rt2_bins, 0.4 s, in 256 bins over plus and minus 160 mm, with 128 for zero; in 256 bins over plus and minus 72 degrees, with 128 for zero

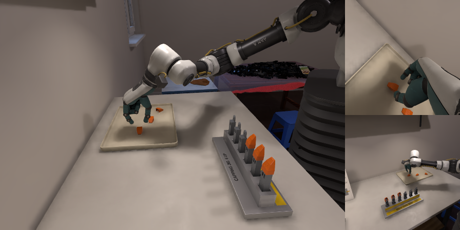R 444 -600 55, -10 -7 -99, 65 -76 -2, 19, tips 15 23 124, 15 71 126, 7 44 74, -10 40 66, -21 39 59. Base. Camera 867 -147 366, -73 -53 -44, -57 82 -4

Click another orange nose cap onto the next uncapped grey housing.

0 126 125 128 126 129 127 204 128 128 128 128 128 128 128 128 128 128 128 128 128 128 128 128 128 128
